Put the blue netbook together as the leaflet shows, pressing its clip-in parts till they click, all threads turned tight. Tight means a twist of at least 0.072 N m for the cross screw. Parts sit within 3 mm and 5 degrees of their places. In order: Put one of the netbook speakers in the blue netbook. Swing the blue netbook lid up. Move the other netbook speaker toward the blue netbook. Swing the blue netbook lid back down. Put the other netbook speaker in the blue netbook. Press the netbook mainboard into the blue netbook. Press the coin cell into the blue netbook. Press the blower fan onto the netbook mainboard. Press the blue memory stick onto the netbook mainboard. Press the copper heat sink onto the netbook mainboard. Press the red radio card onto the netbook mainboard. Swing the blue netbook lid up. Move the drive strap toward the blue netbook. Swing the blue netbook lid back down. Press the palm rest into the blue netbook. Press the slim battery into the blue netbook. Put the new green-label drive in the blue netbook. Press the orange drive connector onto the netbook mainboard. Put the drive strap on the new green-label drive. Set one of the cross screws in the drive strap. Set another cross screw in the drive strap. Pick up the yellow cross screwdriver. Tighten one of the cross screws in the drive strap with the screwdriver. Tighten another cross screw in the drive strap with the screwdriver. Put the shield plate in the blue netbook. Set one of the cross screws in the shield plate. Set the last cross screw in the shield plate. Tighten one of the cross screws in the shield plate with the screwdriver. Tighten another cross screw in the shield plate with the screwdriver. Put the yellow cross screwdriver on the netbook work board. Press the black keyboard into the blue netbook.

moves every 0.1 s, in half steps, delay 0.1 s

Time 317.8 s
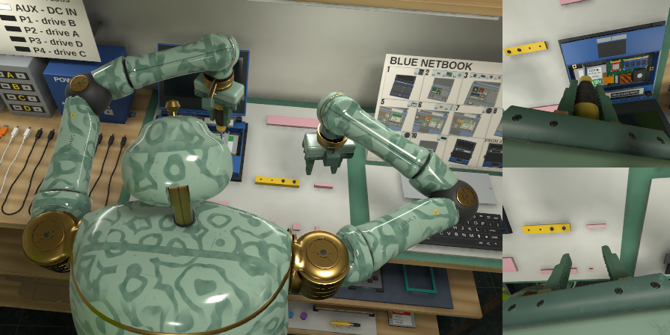C553 R549722413499600505599501510052e607686371 L486710442500600500407500536029e417667420

L504496492500396500500
L505496494500394500500
L505498494500396500500
L503498497500396500500
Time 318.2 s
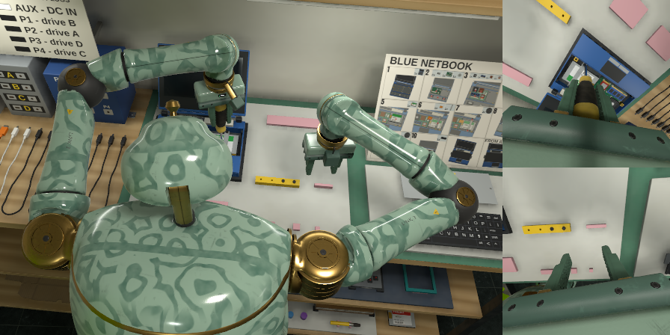C553 R549722413499600505599501510052e607686371 L486709441500600500413500452029e418657416

L501498497499396498500e514456479
L503498497499396498500
L506498498500396500500e512474484
L506496500500394500500e511492495
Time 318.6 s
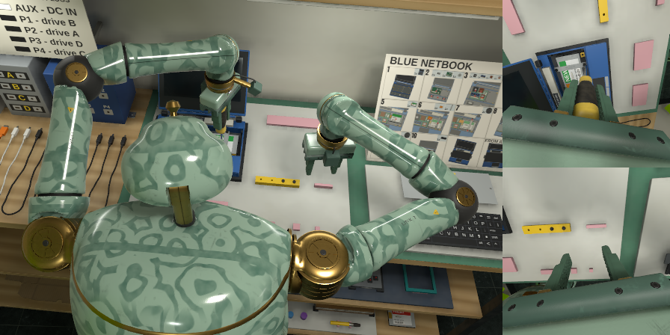C553 R549722413499600505599501510052e607687371 L487710440501600500462500408029e420650413

L504498501500394500500e508500500
L501500502499396498500e503504503
L501498502499396498500e499506504
L505498503500394500500e503508503
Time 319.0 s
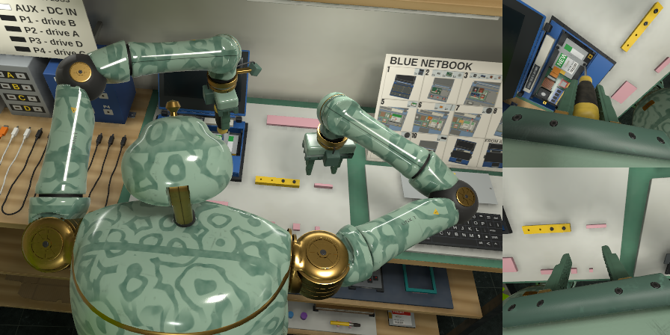C553 R549722413499600505599501510052e607687371 L488709441500600500537500407029e421649412

L503498503500394500500e509502501
L501500504500396500500e499500498
L497498505499396498500e501502502
L497498505499396498500e501502502
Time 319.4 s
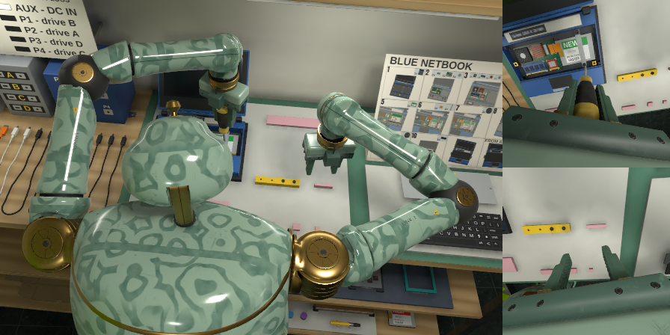C553 R549722413499600505599501510052e607687371 L489709442500600500592500460029e422650413

L499498504500396500500e496502499
L499498503500404500500e496504501
L498500501500420500500
L498504501500454500500e499498498
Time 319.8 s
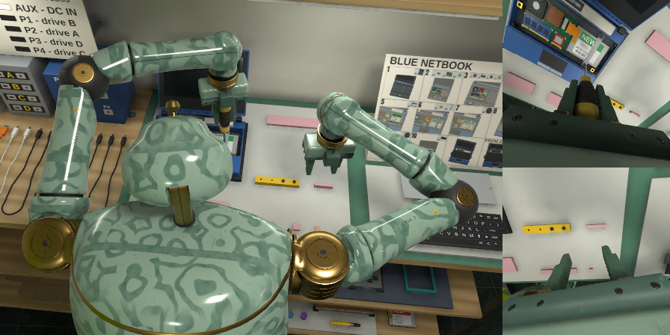C553 R549722413499600505599501510052e607687371 L488709443500600500592500539029e422650413

L499508498500484500500
hold
L499506498500500500500
hold
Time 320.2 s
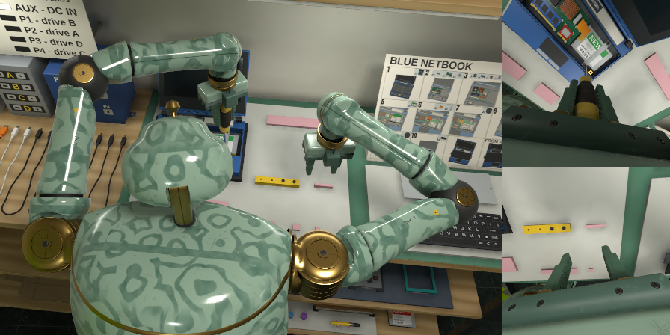C553 R549722413499600505599501510052e607687371 L488710443500600500586500551029e422650413

hold
L499506498500520500500
L501506497500538500500
L501506497500546500500
L501506497500548500500
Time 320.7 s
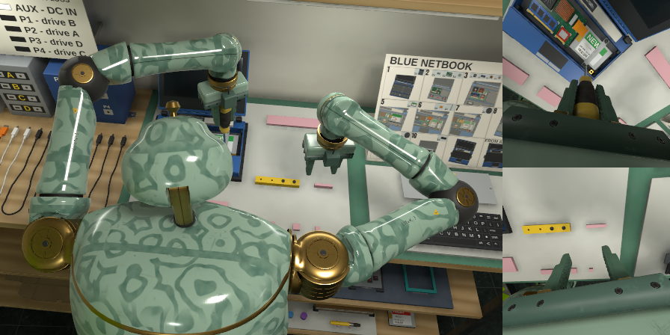C553 R549722413499600505599501510052e607687371 L488710443500600500592500540029e422651414

L501506496500550500500
L502506499498548501500
L501506497498548501500
L501506496500548500500
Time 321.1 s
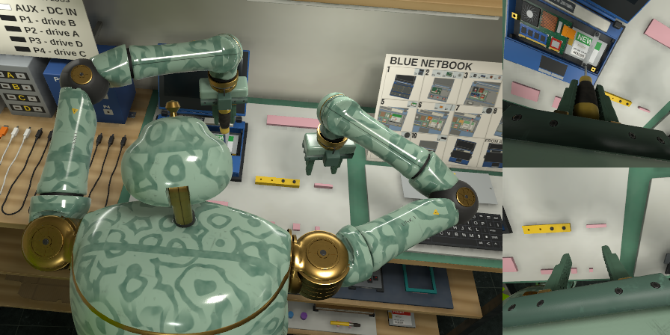C553 R549722413499600505599501510052e607687371 L489710442500600500600500503029e421656416

L497506497499548498500
L497506499497548499500
L499506498498548501500
L502506493501548502500
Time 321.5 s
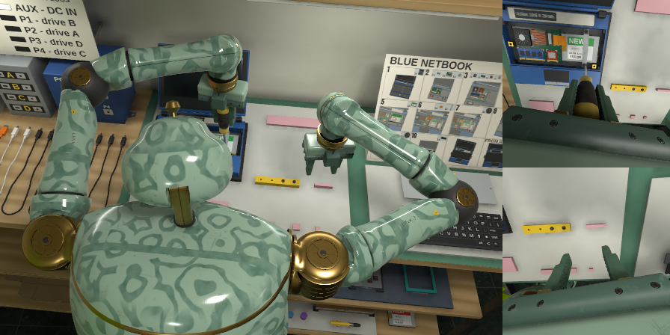C553 R549722413499600505599501510052e607687371 L489710442501600500595499469029e420659418

L498506494500550500500
L499506498498550501500
L499506498498548501500
L498506494500548500500
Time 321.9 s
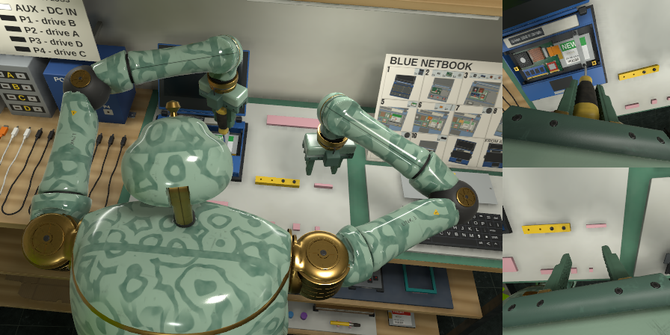C553 R549722413499600505599501510052e607687371 L489710441501600500582500442029e420662419

L498506494500548500500
L497504499498548501500
L497504499498548501500
L499500496501548502500
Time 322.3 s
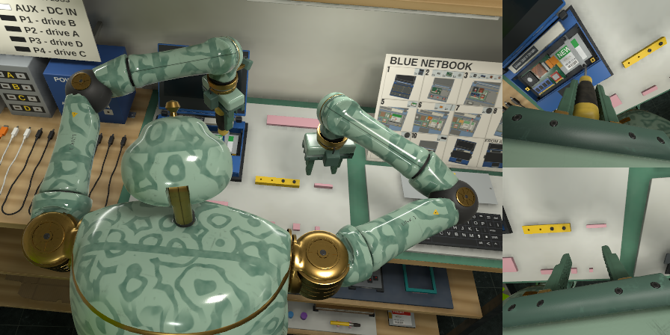C553 R549722413499600505599501510052e607687371 L488711441501600500557500418029e419666420

L499500496501548502500
L495500497500548500500
L495502497500548500500e498526507
L497502497501544502500
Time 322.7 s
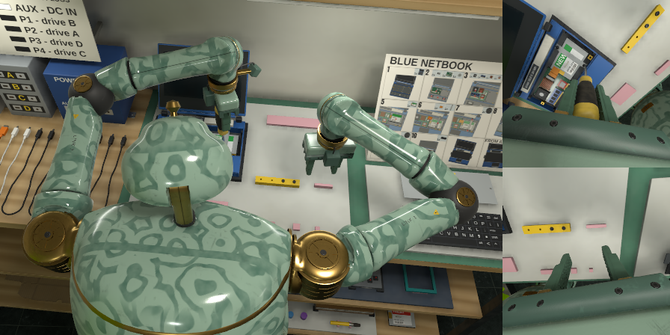C553 R549722413499600505599501510052e607687371 L488711440501600500522500402029e419671421

L498502501499534503500
L498500501499522503500
L497500499501516502500
L496500495503516501500
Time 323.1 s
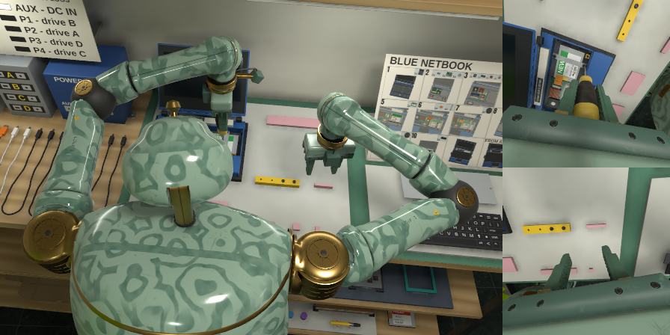C553 R549722413499600505599501510052e607687371 L488711441501600499501499400029e419673422

L497500499501516502500
L496500501499518503500
L496500499501528502500
L496500499501538502500
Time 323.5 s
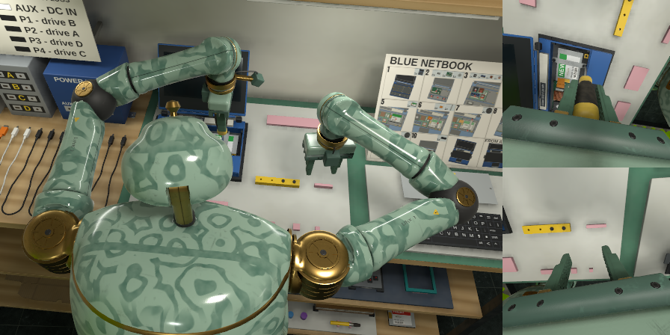C553 R549722413499600505599501510052e607687371 L488711440502600499486499401029e419675422

L497500499501544504500
L495500497503546503500
L499498498500488500500
hold
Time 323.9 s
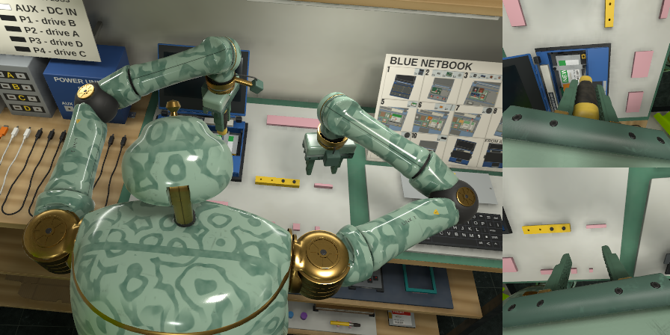C553 R549722413499600505599501510052e607687371 L488711440502600499460500408029e419677423

hold
hold
hold
hold
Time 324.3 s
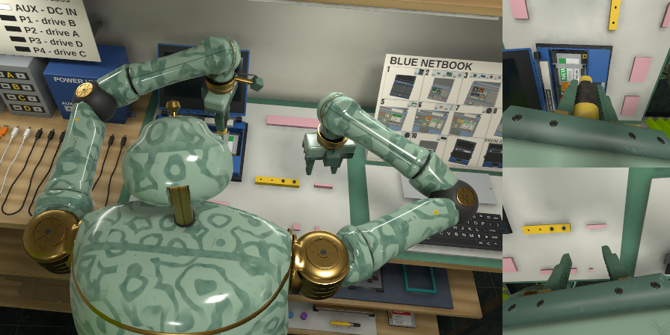C553 R549722413499600505599501510052e607687371 L488711440502600499473500404029e419676422

L499496498500498500500
L499492498500496500500
L499488498500494500500
L497486499500494500500
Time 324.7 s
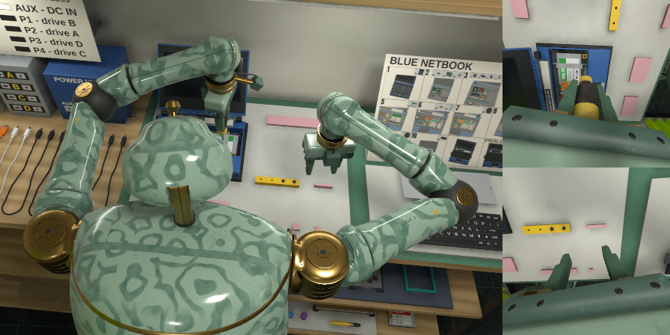C553 R549722413499600505599501510052e607687371 L488710440502600499474500403029e419675422

L499490498
hold
hold
hold
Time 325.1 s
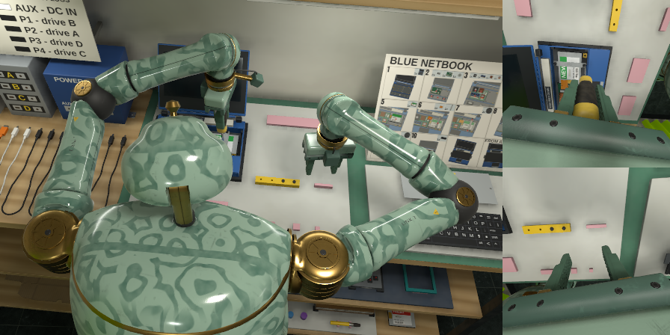C553 R549722413499600505599501510052e607687371 L488709440502600499476500403029e419673422

L498496501
L499492503500496500500
L497486511501488502500
L494482521501480502500
L493486523501478502500
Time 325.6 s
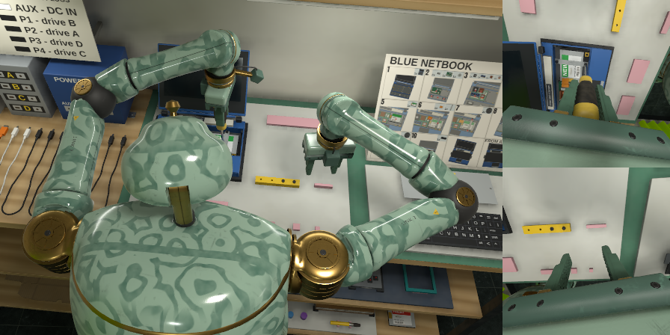C553 R549722413499600505599501510052e607687371 L487707442501600499482499402029e420672422

L493492519501482502500
L497496509501490502500
hold
hold
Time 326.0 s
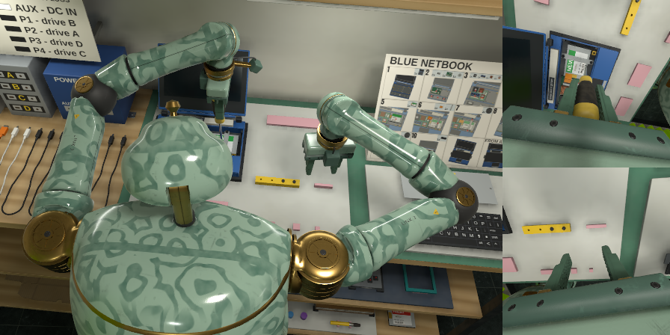C553 R549722413499600505599501510052e607687371 L486705446500600499493499400029e421669421

L501500496500510500500
L501504491500522500500
L502508480502536499500
L501510477502542499500e496528508
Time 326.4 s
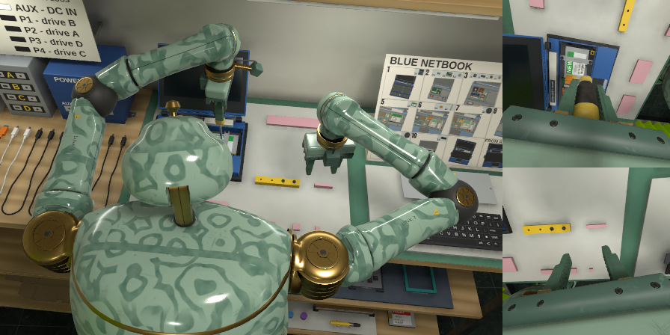C553 R549722413499600505599501510052e607687371 L487706444500600500478500402029e420671421

L500510485500532500500
L500508492500518500500
hold
L499500496
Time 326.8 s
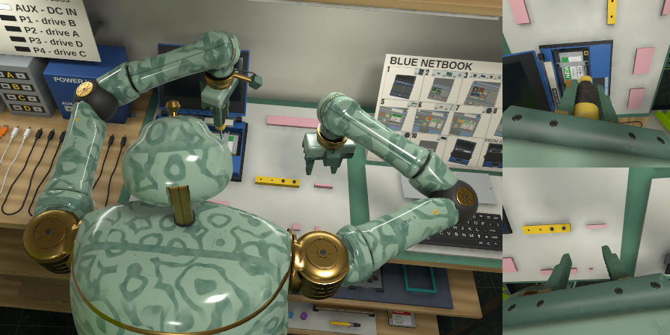C553 R549722413499600505599501510052e607687371 L487708442500600500462501407029e420675422

hold
hold
hold
L499502498
L499506498
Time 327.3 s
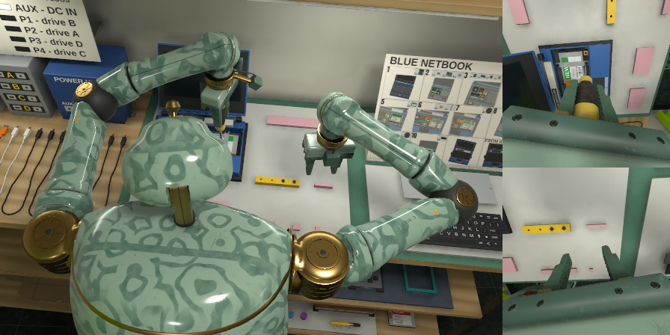C553 R549722413499600505599501510052e607687371 L487708442500600500463501407029e419675422

L501508502498500501500
L501510502
L501510497
L499498498
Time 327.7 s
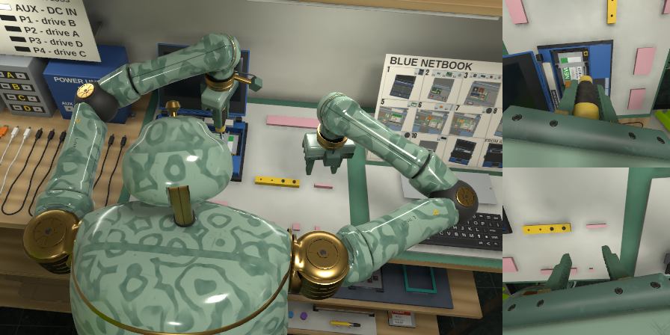C553 R549722413499600505599501510052e607687371 L487710442500600500463500407029e420676422

hold
hold
hold
hold
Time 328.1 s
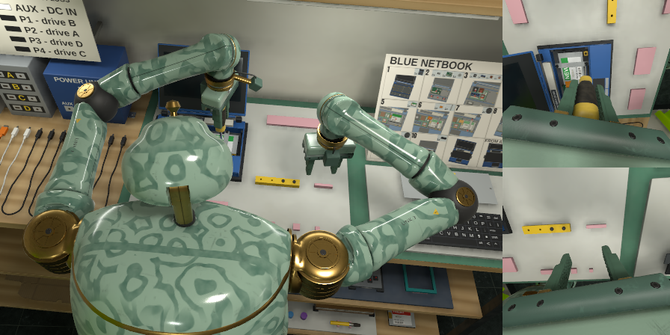C553 R549722413499600505599501510052e607687371 L487710442500600500463500407029e420676422

hold
L501496497500498500500
L501492497500494500500
L499488498500494500500
L500486500500496500500
